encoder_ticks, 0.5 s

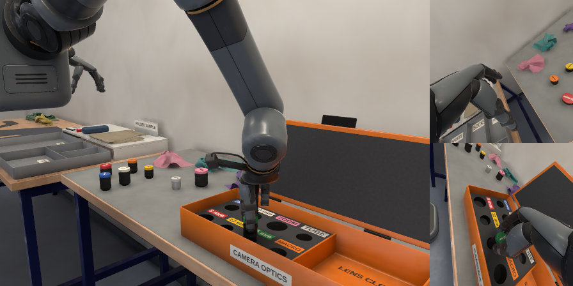R joints 29 113 -75 112 163 -24 -94, 344 -452 91, 0 -1 -100, 72 69 0, 22, tips 17 25 124, 25 64 125, 6 64 124, -13 42 56. L joints -29 59 41 135 68 -78 15, 408 455 318, 1 1 -100, -100 1 -1, 96, tips 17 13 122, 29 -106 123, 6 -107 125, -18 -107 121. Torso joints 791. Camera -159 -885 397, 67 71 -21, 73 -68 0
2379,3329,1193,3321,3905,1778,973,22,17,25,124,25,64,125,6,64,124,-13,42,56,1719,2716,2509,3587,2817,1156,2217,96,17,13,122,29,-106,123,6,-107,125,-18,-107,121,791

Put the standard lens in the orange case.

2375,3314,1190,3317,3903,1789,969,8,19,39,121,24,58,123,6,59,122,-13,42,56,1719,2716,2509,3587,2817,1156,2217,96,17,13,122,29,-106,123,6,-107,125,-18,-107,121,791
